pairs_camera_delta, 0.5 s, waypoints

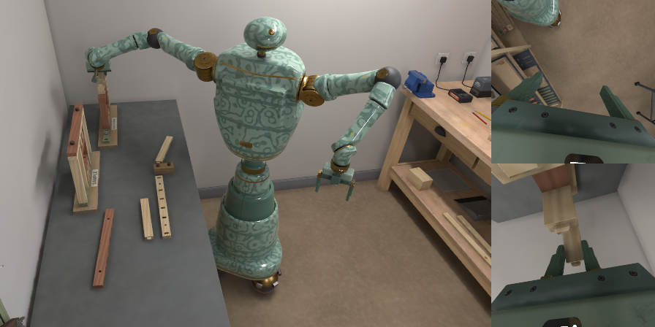R -735 -461 2065, -22 14 97, -97 9 -23, 31. L 339 115 1583, -7 80 60, 93 26 -25, 110. Base. Camera 2021, 7 -80 -60

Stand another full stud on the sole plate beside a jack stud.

R: position x=+1 y=+8 z=-3 rotation rx=-0.3 ry=+0.1 rz=+0.0 grip=-10 | L: position x=+0 y=+0 z=+0 | base forward=+0 left=+0 turn_left=+0.0
